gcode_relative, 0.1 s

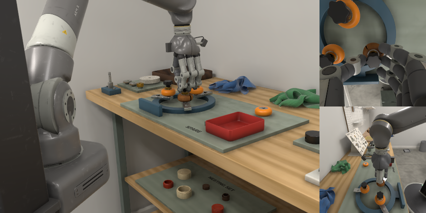R 683 -67 105, 0 0 -100, -60 -80 0, 29, tips 0 -25 175, 30 20 177, 0 27 178, -30 20 177. Base. Camera -459 -531 390, 86 43 -28, 43 -90 -6

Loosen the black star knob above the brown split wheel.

G91 G1 X-0.4 Y0.3 Z-0.6 A0.2 B-0.4 C12.3 S14.1
